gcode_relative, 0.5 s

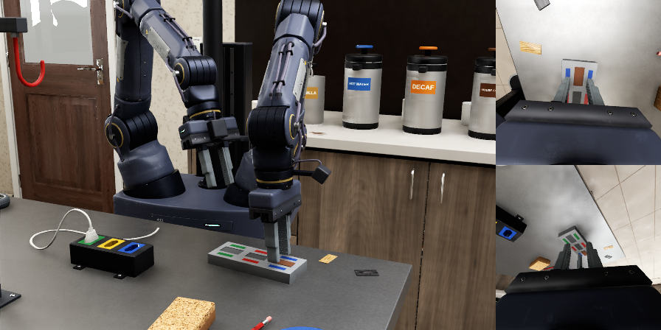R 397 148 133, 28 31 -91, -74 67 0, 30. L 504 288 40, 4 8 -100, 96 -28 2, 32. Camera 1423 460 434, -94 -23 -24, -24 97 1

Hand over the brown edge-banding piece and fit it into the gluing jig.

T2 G91 G1 X-1.4 Y-3.0 Z67.7
